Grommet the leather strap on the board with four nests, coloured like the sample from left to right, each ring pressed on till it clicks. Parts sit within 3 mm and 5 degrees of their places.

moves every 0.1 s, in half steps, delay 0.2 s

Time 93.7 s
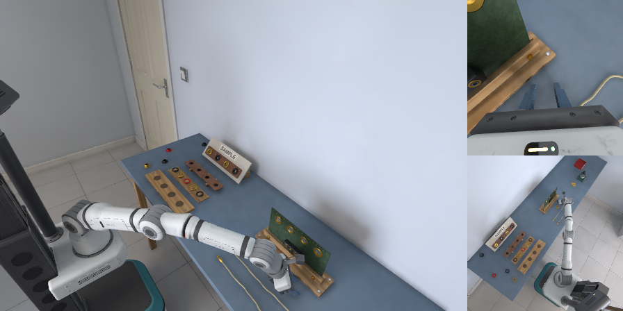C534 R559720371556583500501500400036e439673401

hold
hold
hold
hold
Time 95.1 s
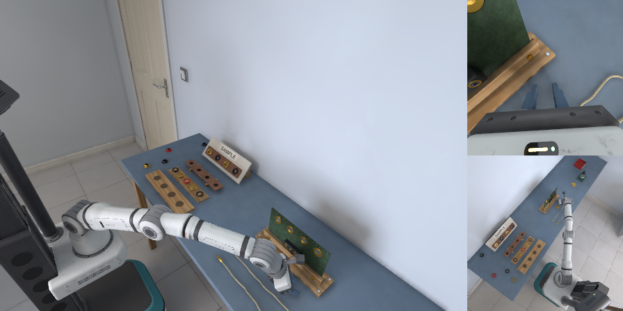C534 R559720371556583500501500400034e439673401

R500494500
R500482500
R494464500
R485446501
R477452501
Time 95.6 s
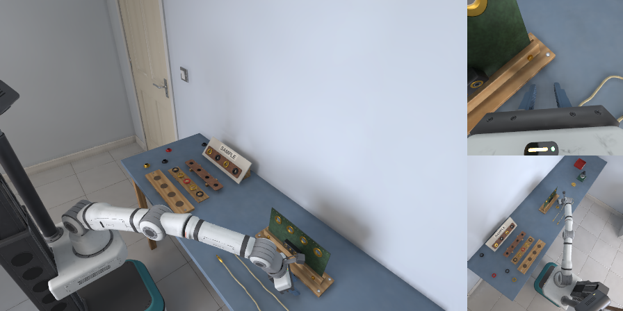C534 R559718371556583500501500400036e439673401

R475482500
R478504499
hold
hold
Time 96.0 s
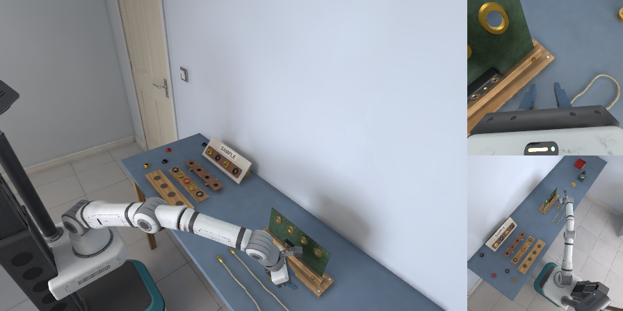C534 R556710371556583500501500400036e435663402

R500502500
hold
hold
R493494504
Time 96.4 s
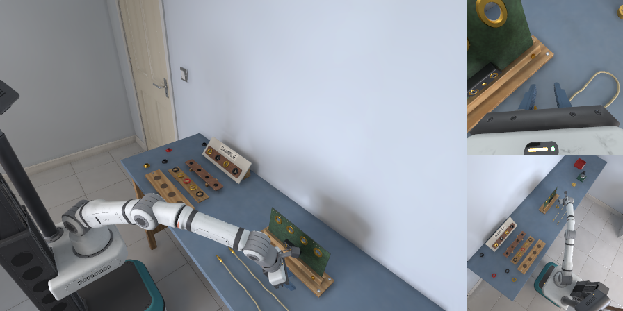C534 R554711371556583500501500400036e434660402

R484490510
R468488524501498502500
R453496535501496502500
R445502542499496503500
